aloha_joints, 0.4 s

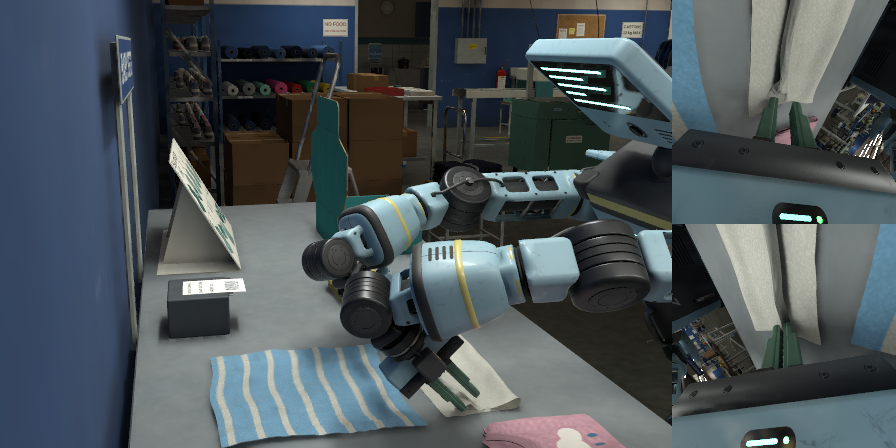R joints 129 2 -129 35 147 -115 -62, 544 -128 21, -72 1 -69, 69 0 -72, 2. L joints 131 -1 -136 33 -29 115 -64, 550 124 26, -70 2 -72, -72 -1 70, 17. Torso joints 306. Base. Camera 944 1000 515, -22 -94 -24, -97 23 0
[2.289, -0.019, -2.369, 0.584, -0.503, 1.999, -1.120, 0.15, 2.255, 0.032, -2.249, 0.613, 2.567, -2.014, -1.085, 0.02, 0.306, 0.000, 0.000, 0.000]

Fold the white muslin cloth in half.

[2.286, -0.022, -2.369, 0.575, -0.503, 2.004, -1.123, 0.19, 2.252, 0.029, -2.250, 0.604, 2.566, -2.018, -1.088, 0.18, 0.306, 0.000, 0.000, 0.000]
